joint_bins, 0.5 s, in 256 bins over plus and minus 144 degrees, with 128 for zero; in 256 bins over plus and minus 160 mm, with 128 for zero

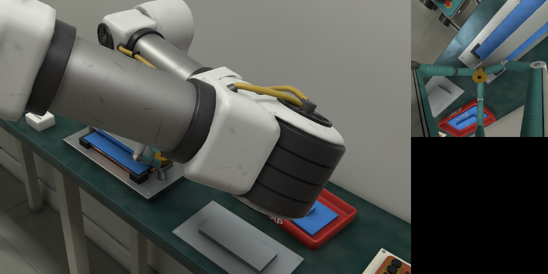R joints 57 41 -84 121 61 -89 63, 450 -102 34, 0 0 -100, 96 27 0, 23, tips 0 -18 165, 16 8 166, -14 10 165. Torso joints 444. Base. Camera -36 -615 623, 62 53 -58, 68 -73 6

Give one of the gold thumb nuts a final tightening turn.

126 127 131 127 127 126 149 12 128 128 128 127 129 128 127 128 128 128 128 128 128
